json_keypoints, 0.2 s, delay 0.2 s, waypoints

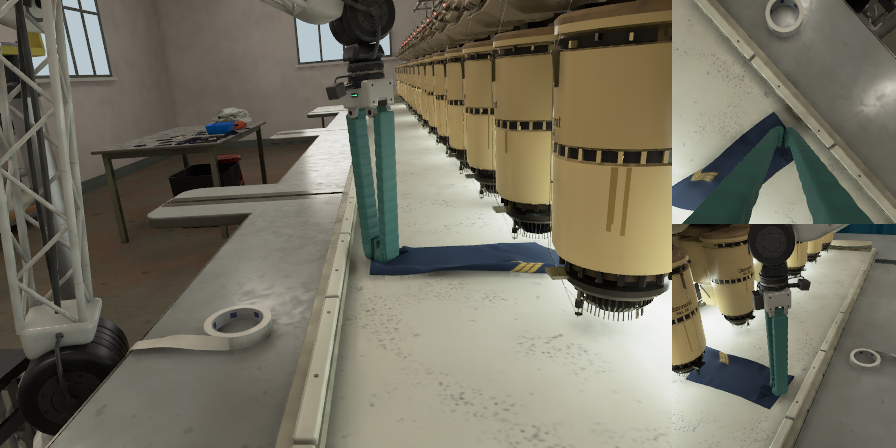R 566 219 31, 3 -2 -100, -66 75 -3, 1. Camera 575 -648 352, -10 95 -30, 99 8 -8
{"arm": {"points": [562.8, 221.2, 150.4, 573.3, 210.6, 30.9, 559.1, 226.8, 30.1]}}

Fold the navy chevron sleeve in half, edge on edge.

{"arm": {"points": [533.5, 237.2, 151.1, 570.1, 213.8, 38.8, 555.6, 226.4, 33.2]}}
